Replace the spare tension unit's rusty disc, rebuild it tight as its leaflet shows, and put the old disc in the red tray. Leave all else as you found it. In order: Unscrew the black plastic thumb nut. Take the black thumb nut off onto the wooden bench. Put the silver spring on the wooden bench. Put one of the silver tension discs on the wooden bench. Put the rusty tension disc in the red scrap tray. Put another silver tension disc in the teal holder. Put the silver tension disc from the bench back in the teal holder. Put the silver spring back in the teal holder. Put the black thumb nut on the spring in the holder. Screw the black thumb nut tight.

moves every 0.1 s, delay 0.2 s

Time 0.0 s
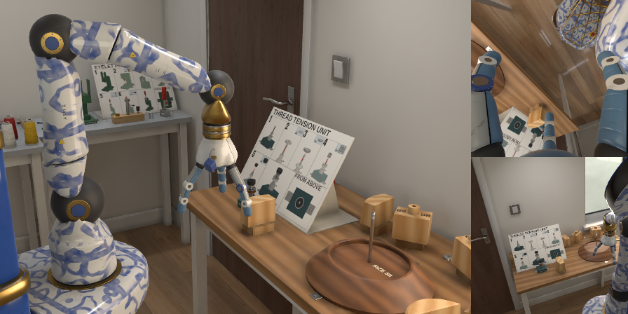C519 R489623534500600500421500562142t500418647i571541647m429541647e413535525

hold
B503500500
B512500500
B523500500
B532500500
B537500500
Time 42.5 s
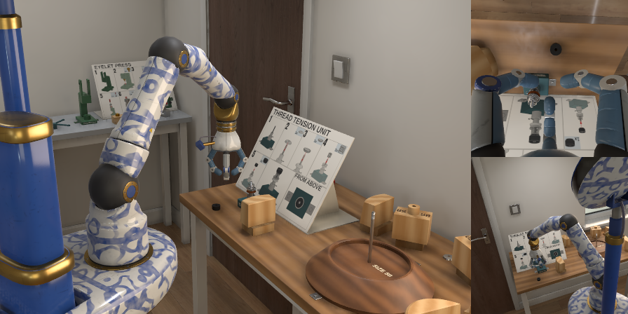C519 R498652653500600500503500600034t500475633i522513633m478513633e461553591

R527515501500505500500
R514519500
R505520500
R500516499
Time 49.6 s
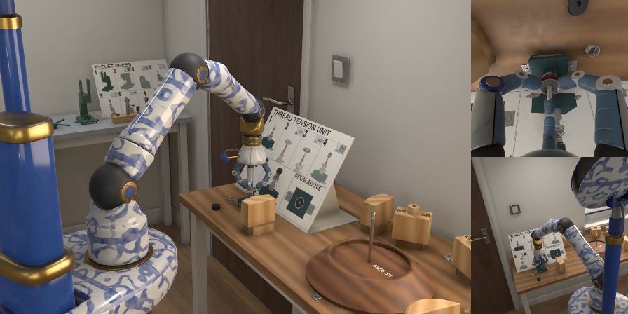C519 R515664653500600500514500599026t500479632i518510633m481511632e471563596

R500500500t500499499i498499498m501499499
Rt500501498i495497497m503498497
Rt500502498m504498497
R500496500t500501500i497498499m502499499
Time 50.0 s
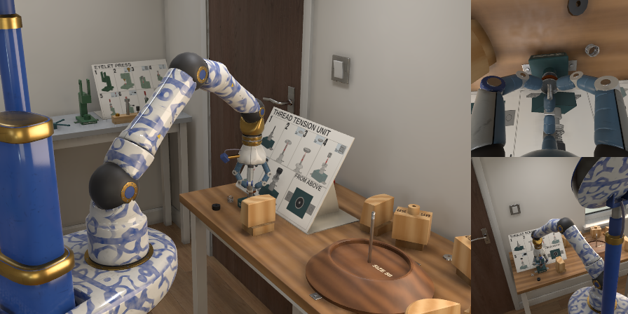C519 R515664653500600500514500599023t500480632i517510632m483510632e471563595

R500488500
R500481500t500501499
R500479499
R498481496500502500500
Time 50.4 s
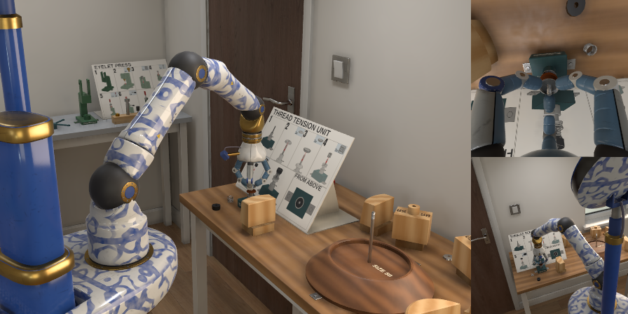C519 R515660653500600500514500599023t500480632i516509633m483510632e471562595

R493485489499506500500
R487491480499511500500
R482497473500515500500
R480503472500517500500
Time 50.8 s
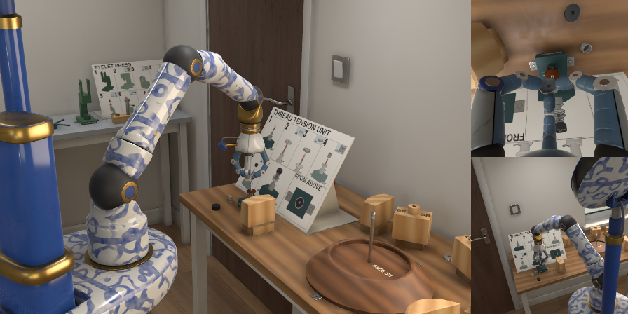C519 R513653649500600500520500598023t500480632i516509633m483510632e468558592

R482509474500518501500m503499498
R486518479499514501500t500502499i497498498m503498498
R490529485499507500500i496498498m504498498
R494537491i497499498m503498498
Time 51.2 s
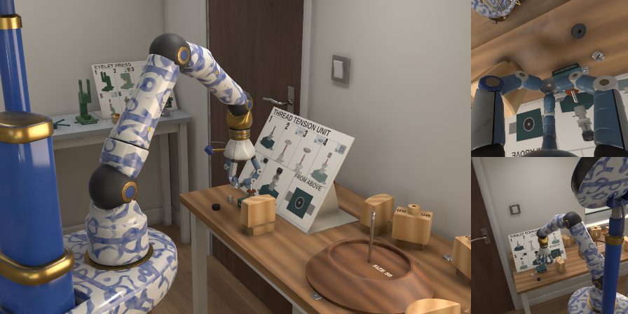C519 R504656638500600501543499590023t500480632i516509633m483510632e461550585

R497541496
R499536499
R500527500i496498498
R500517499m504498498
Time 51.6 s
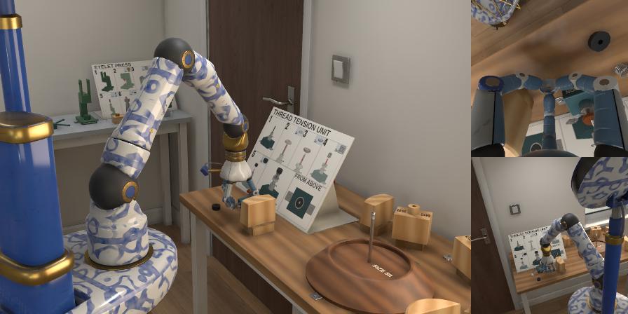C519 R502672635500600500547500589023t500480632i516509632m483510632e463553589

R500511499i497498498m503498498
R500506500t500501500i498499499m502499499
R500503500
hold
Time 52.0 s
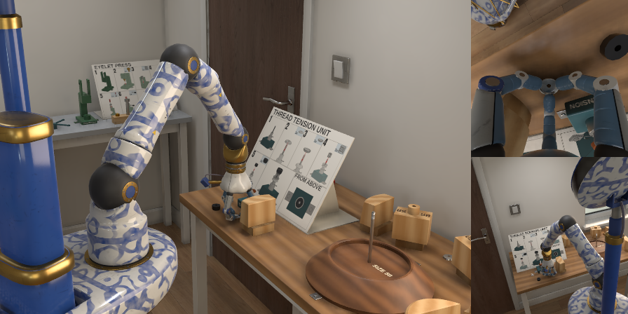C519 R502679635500600500546500589023t500480632i516509632m483510632e466557592

hold
Ri499499499m501499499
R500500500500499500500t500500499i500499500m501500500
R500499500500498500500t500499500i501501500m499501500
Rt500498500i502501500m498501500
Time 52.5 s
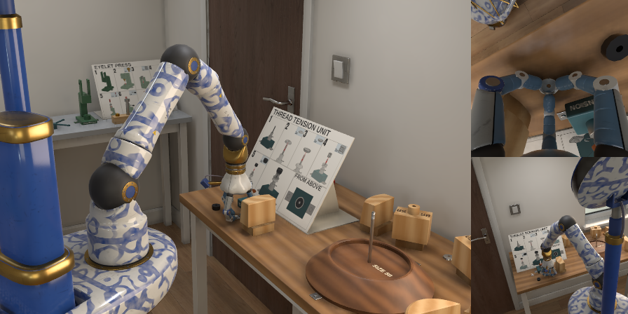C519 R502680635500600500546500589023t500480632i516509632m483509632e466558593

R500500500500499500500t500497500i503502500m497502500
R500497500500498500500t500494500i507504500m494503500
R500485500500499500500i506504500m495503500
R500470500500501500500
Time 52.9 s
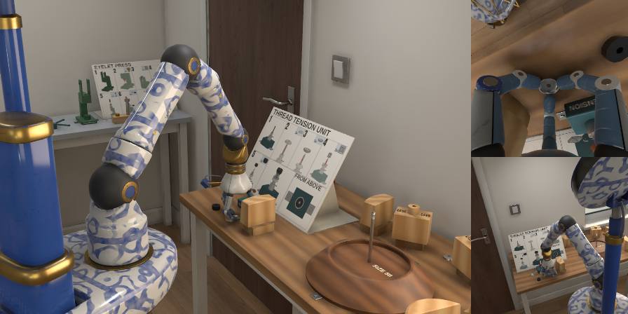C519 R502680635500600500544500590028t500477632i518510632m481511632e467558592

R500458500500502500500
R501454502
R505457508500499501500
R510466515500495501500
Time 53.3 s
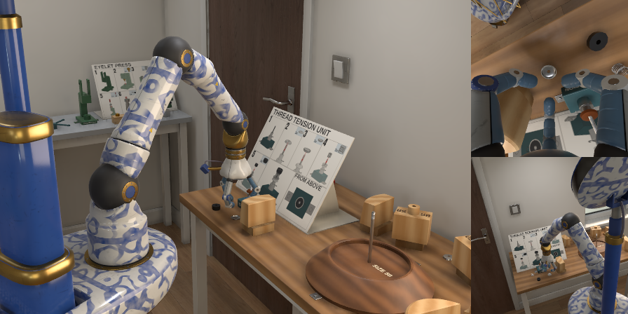C519 R502665635501600500545499589038t500473632i524513632m477513632e463552588

R515478522500489500500
R518489527500484500500
R520497530500482500500
R520502528500483500500
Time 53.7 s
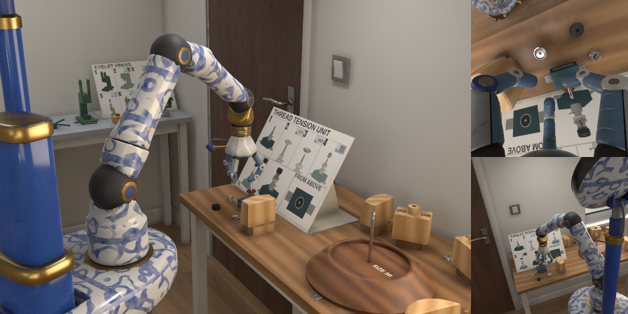C519 R508652644500600500532500595039t500473632i524514632m476513632e463552587

R514511520500488500500
R507520511500494499500
R503525505501498499500
R501525501
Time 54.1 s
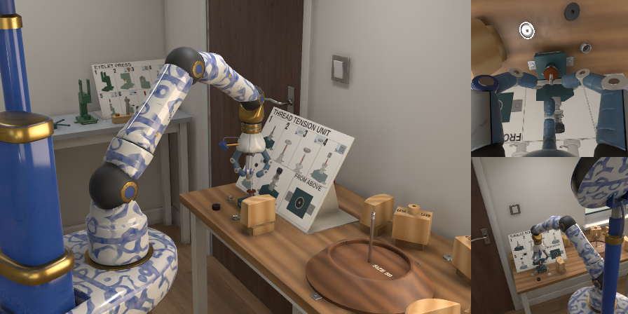C519 R514655652499600499515501599039t500473632i524514632m476513632e469559593

R500520499
R500513499
hold
R500502500
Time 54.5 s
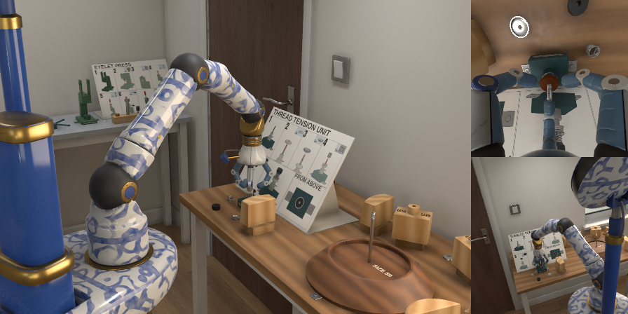C519 R515665653500600500514500599039t500473632i524514632m476513632e471563596

hold
hold
Rt500504500i498499500m502499500
Rt500506500i496498500m504498500
hold
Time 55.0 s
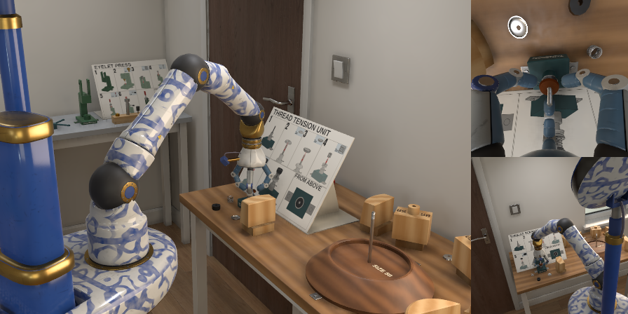C519 R515666653500600500514500599039t500473632i524514632m476513632e472564596

Ri496498500m504498500
Rt500502500i496498500m504498500
Rt500502500i496498500m504498500
Rt500503500i496498500m504498500
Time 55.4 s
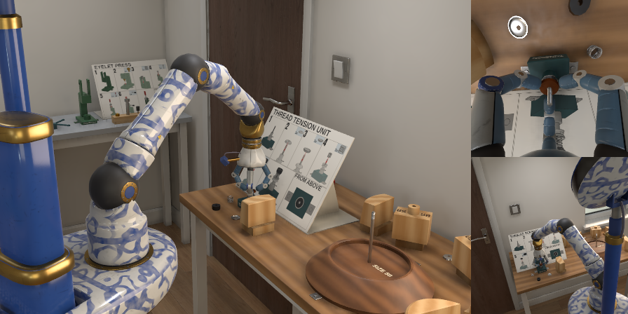C519 R515666653500600500514500599029t500478632i520512632m480511632e472564596

Rt500500501i498499500m499500500
Rt500500499i498498498m502499498
R500500500t500502498i496497497m505497497
R500498500t500502499i497498498m504498498
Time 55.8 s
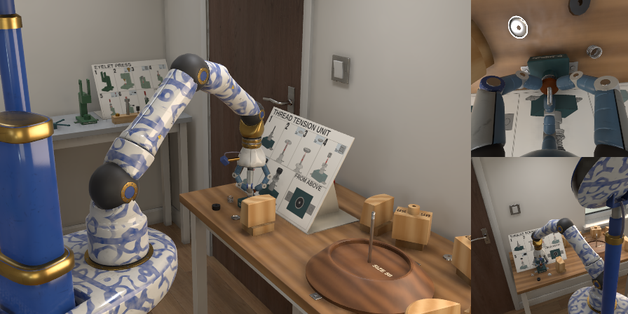C519 R515666653500600500514500599024t500480633i517510633m482510633e472564596

R500491500m503498499
R500484500
R500479500
R500478500
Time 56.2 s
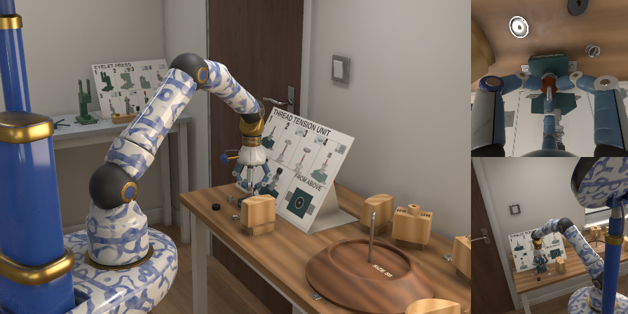C519 R515663653500600500514500599023t500480632i516509632m484510632e471563596

R501477500500502500500
R503476500500505500500t500502499i497498499m503498499
R507475500500511500500t500500501i501501502m499501502
R507483500500510500500t500504501i498499502m502499502
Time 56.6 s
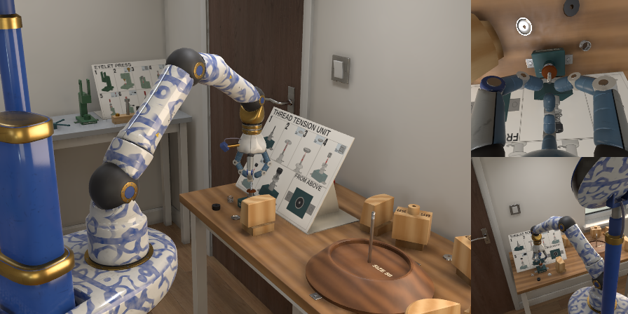C519 R515654653500600500516500599018t500481632i514508631m486508631e469560593

Rt500504501i497499501m503499501
Rt500505500i496498500m504498500
R500500500t500505500i496497500m504497500
Rt500504500i496497500m504497500
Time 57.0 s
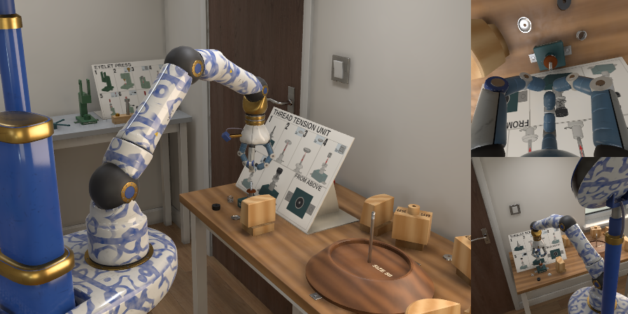C519 R517648653501600500526499597012t500485633i512507633m488507633e469559592

Rt500504500i496497500m504497500
Rt500505500i496498500m505498500
Rt500498500i502502500m498502500
R498504500500497500500t500491500i508505500m492505500
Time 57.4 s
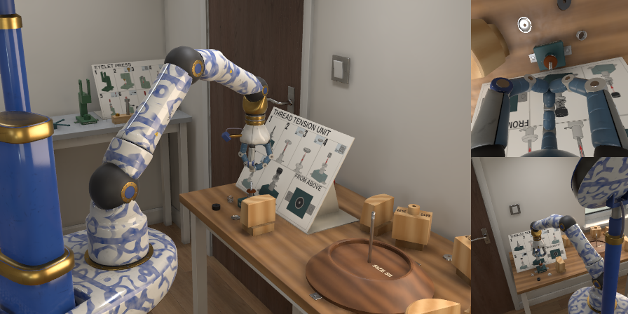C519 R517648653501600500526499597002t500491632i507504633m492504633e469559592

R495510500500493500500t500486500i512507499m487507499
R494513500499492500500t500484501i514508500m486508500
R495514500499492500500
R497514500500495500500
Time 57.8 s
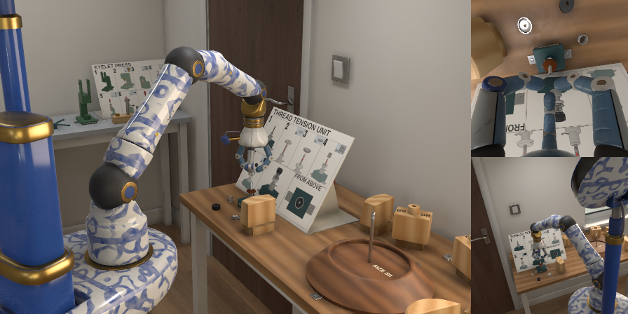C519 R516651653500600500519500598021t500480633i516509632m484509632e469559593

R499514499t500499499
R500514499
R500515500
R500515500
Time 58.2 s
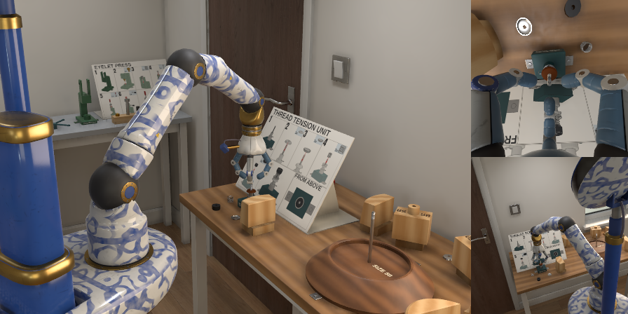C519 R515658653500600500514500599038t500472633i523514633m477514633e470561594

R500514500
R500512500
R500511500
R500507499
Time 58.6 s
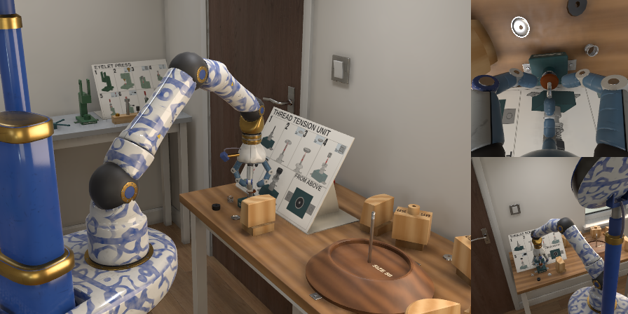C519 R515663653500600500514500599038t500473632i523514633m477514633e471563595

hold
R500500500
hold
Rt500503500i498499500m502499500
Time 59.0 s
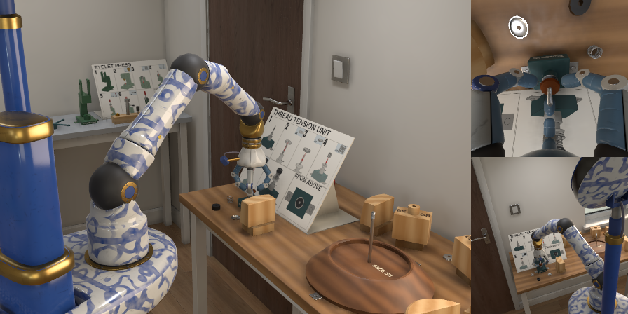C519 R515666653500600500514500599038t500473632i523514633m477514633e472564596

Rt500506500i496497500m505497500
Ri496497500
Rt500504500i496497500m505497500
Ri495498500m505497500
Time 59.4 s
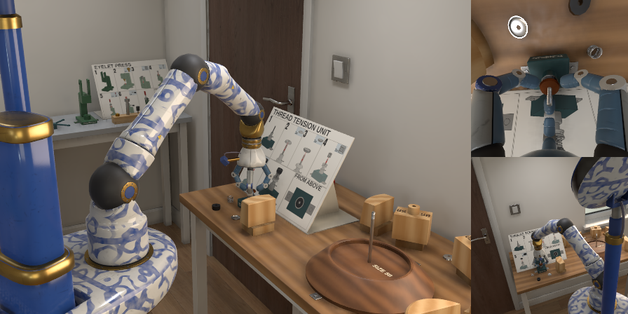C519 R515666653500600500514500599032t500477632i521512633m479512633e472564596

Rt500502500i495498500m505497500
Rt500503500i499500500m501500500
Rt500500499i498499498m502499498
Rt500502498i495497496m505497496
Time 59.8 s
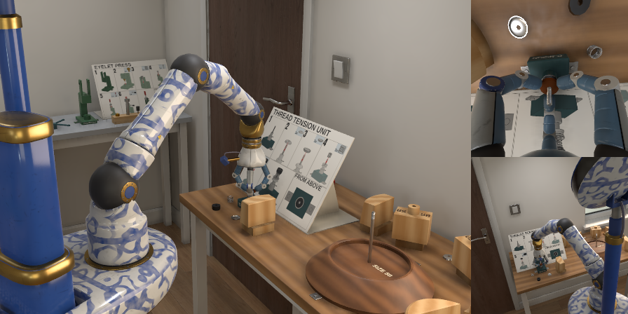C519 R515666653500600500514500599024t500479633i517510633m483509634e472564596

hold
Ri495497498m505497498
Rt500503499
hold
hold
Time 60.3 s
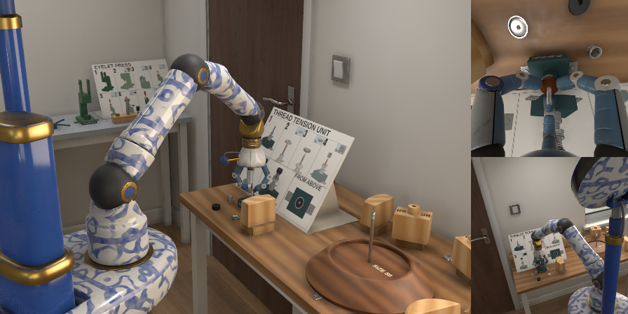C519 R515666653500600500514500599023t500480632i517510632m484509632e472564596

R500495499
R500489500
R500486500
R499487500
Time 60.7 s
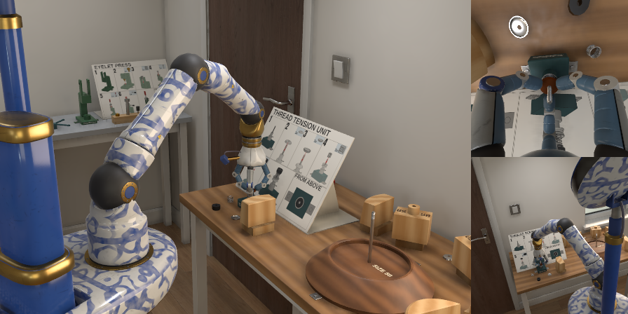C519 R515664653500600500514500599022t500480632i517510633m484509633e471564596

R500487500
R500486500
R500485500
R501484500
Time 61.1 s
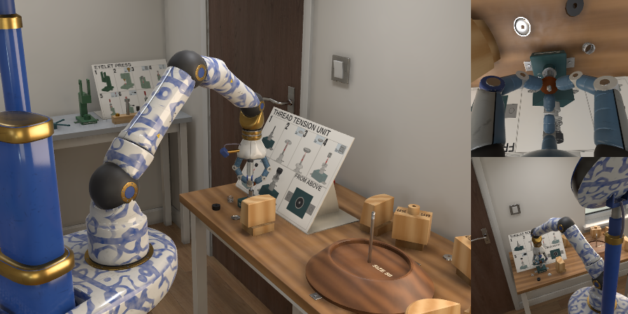C519 R515659653500600500514500599022t500480632i517509633m484509633e470561594

R503483500500503500500
R506482500500506500500
R508485500500511500500
R509488499500516500500
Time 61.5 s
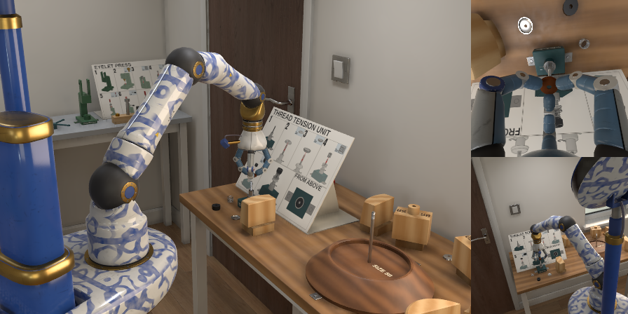C519 R515651653501600500517500599022t500480632i517509633m484509633e469559593

R509489499500518501500
R510488500500518501500
R511488499500518500500
R511487499500518500500
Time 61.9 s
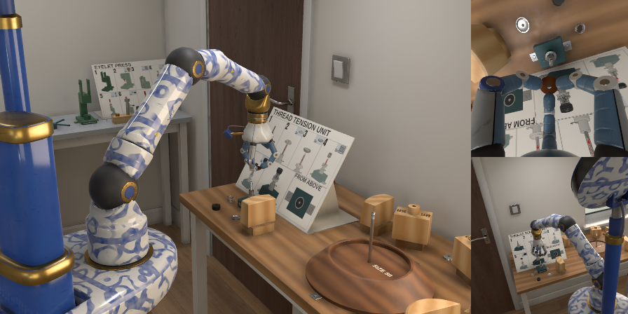C519 R519646652500600500539500592022t500480633i517509633m484509633e469559593

R511487499500517500500
R511487500500518500500
R511487500499518500500
R511488499499518500500
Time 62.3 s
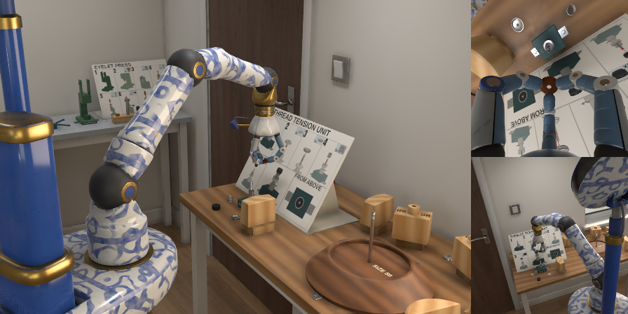C519 R525640652500600500565500576022t500480633i517509633m484509633e470561594

R511488499500517500500
R511487499500517499500
R511487499500518499500
R511488500500518500500
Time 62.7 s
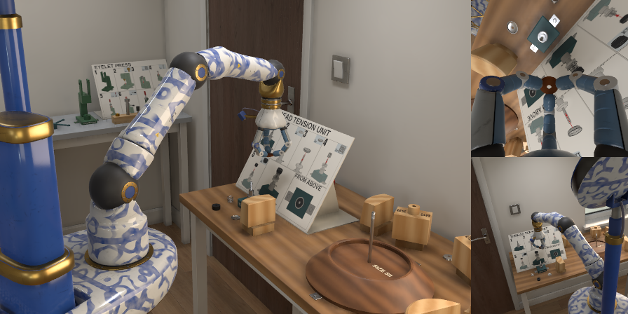C519 R529635651500600500581500559022t500480633i517509633m484509633e471562595

R511488500500517500500
R510490499500515500500
R506494499500509500500
hold
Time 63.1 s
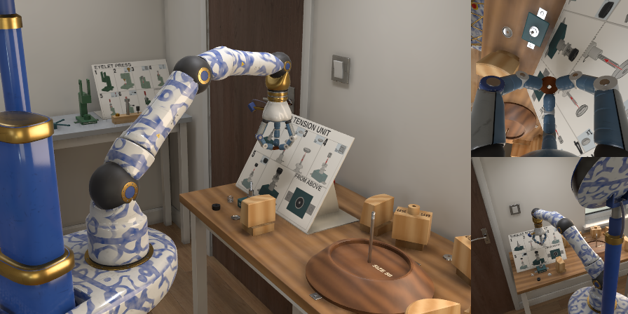C519 R533630651500600500593500536022t500480633i517509633m484509633e473565596

hold
hold
R500498500
R500492500e500492500
R500484500e500483500
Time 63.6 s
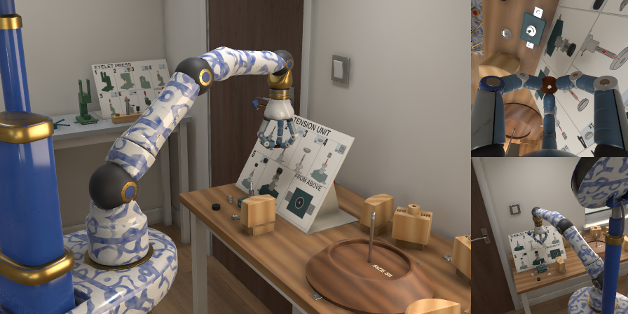C519 R534629651500600500595500531022t500480633i517509633m484509633e474566596

R500478500e500478500
R500474500e500478500
R500473500e500479500
R500476500e500479500
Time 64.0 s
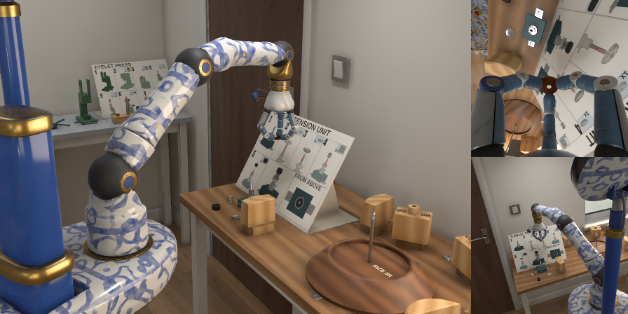C519 R534621651500600500595500531022t500480633i517509633m484509633e474560596

R500479500e500479500
R500479500e500478500
R499479500e500478500
R499482500e499478500
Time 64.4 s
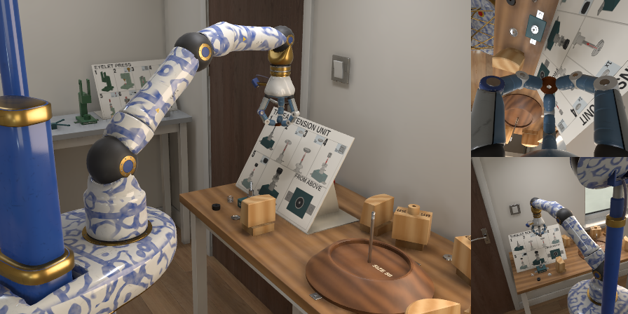C519 R534611651500600500595500531022t500480633i517509633m484509633e474551596

R500489500e500483500
Re500492500
hold
hold
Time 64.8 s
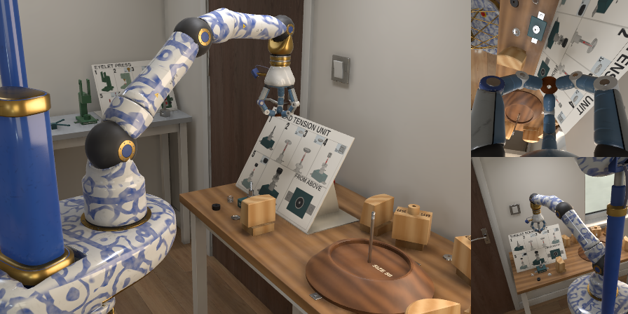C519 R534604651500600500595500532022t500480633i517509633m484509633e474542597

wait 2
B501500500
B505501500
B510503500
B516504500
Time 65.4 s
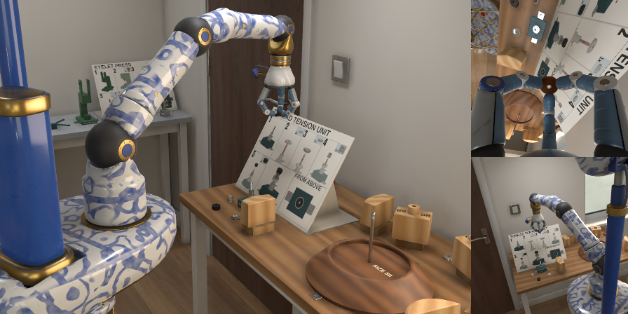C519 R534604651500600500595500532022t500480633i517509633m484509633e475542597

B521505500
B526507500
B531508500
B535509500
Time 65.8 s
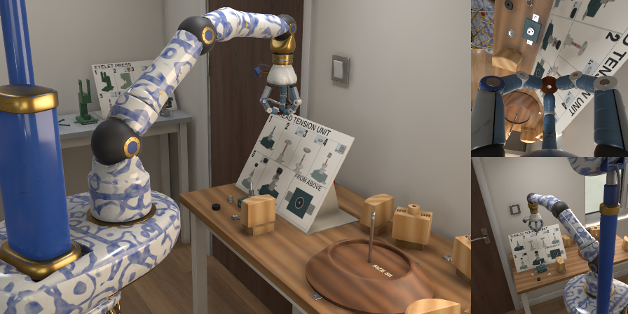C519 R537604657500600500595500532022t500480633i517509633m484509633e477542603

R501500500 B538510500
B540511500
B541511500
B542511500
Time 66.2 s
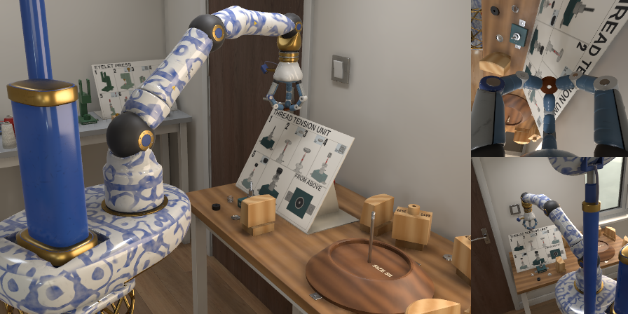C519 R543604671500600500595500531022t500480633i517509633m484509633e483542617

B543511500
B541510500
B539510500
B537509500
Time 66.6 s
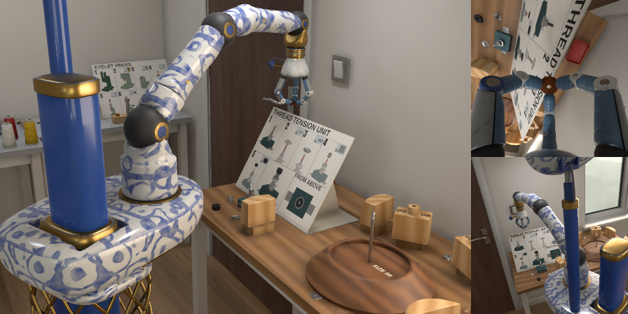C519 R550604688500600500595500532022t500480633i517509633m484509633e490542634

B534509500
B529508501
B524506500
B519505500
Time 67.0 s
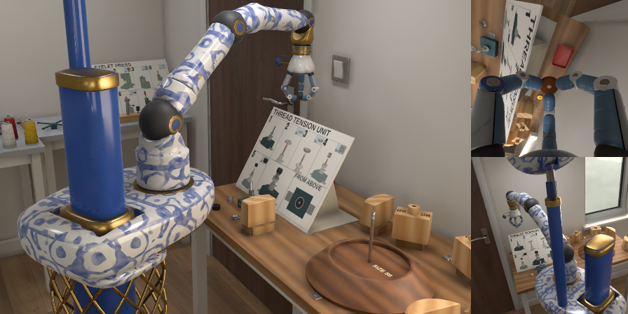C519 R557605704500600500595500532022t500480633i517509633m484509633e497542649

Rt500503498i496497498m505497497 B514504500
B508502500
hold
hold
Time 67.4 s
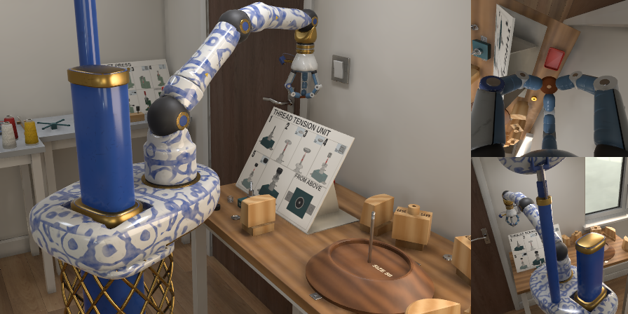C519 R560605712500600500595500532022t500480633i517509633m484509633e500542657

hold
hold
R507505502501500497500
R515512503502500494500
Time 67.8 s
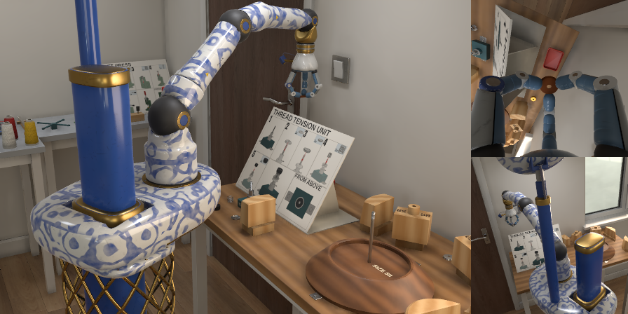C519 R561604712500600500595500532022t500480633i517509633m484509633e500542658

R519521503503500492500
R520528502504500490500
R517533500504500490500
R513535497504499491500
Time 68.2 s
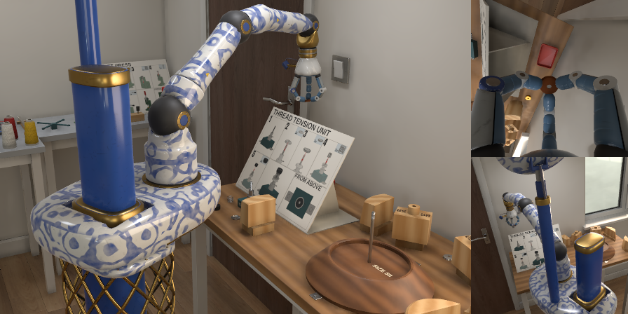C519 R567611714509600503594491531022t500480633i517509633m485508632e501542658

R509538495503499494500
R504538493
R501539492500500501500
R500540492498500504500
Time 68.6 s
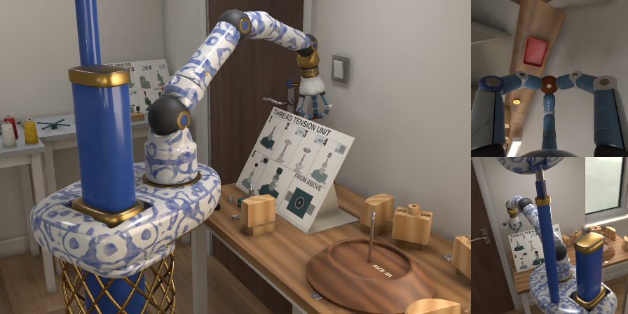C519 R572625713519598507593480532022t500480633i517509633m485508632e500542658

R500539492498500505500i495497497m503497499
R501540492498500506500
R502539492498500506500
R503539492498500506500
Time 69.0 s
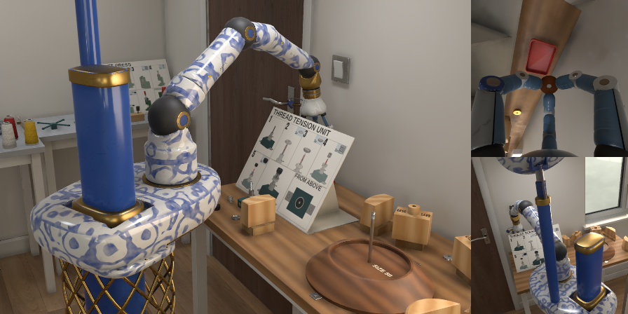C519 R573644709513599504594486532022t500480633i517509633m485508633e507551661

R504537492498500507500
R505535493498500507500
R506529494498500506500
R505520496499500504500
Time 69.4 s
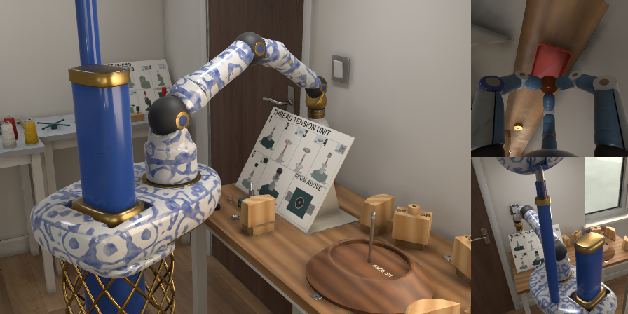C519 R574659706504600501595495532022t500480633i517509633m484508633e512560662

R502510498
R501503499
hold
hold
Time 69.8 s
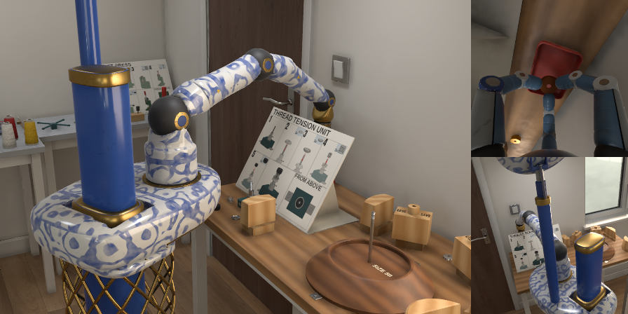C519 R575668704498600500595502532022t500480633i517509633m484508633e517570662

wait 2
R500504501500499500500
R500509501500498499500
R500512501500498498500
R500512500
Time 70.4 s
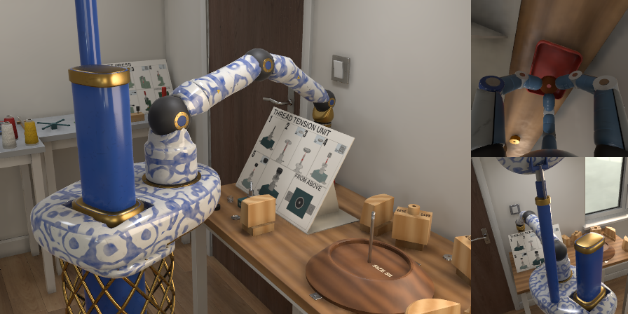C519 R576670704498600500594502533022t500480633i517509633m484508633e518571662

R500511500501499499500
R500510501
hold
R500502500
